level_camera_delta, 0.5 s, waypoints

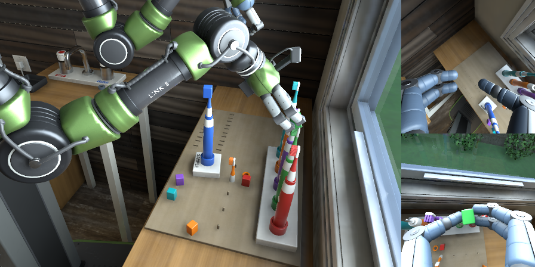R 196 344 500, 64 69 -34, -25 -24 -94, 14, tips 0 -15 130, 12 15 131, -12 17 131. L 127 275 843, 29 90 34, 52 15 -84, 33, tips 0 25 129, 12 -25 130, -12 -25 131. Base. Camera 623, 1 60 80, 100 -1 0

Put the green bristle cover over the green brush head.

R503516499529500520486t500503499i500497499m500497499 L500500500500500500501t500500500i500500500m500500500 B500500500
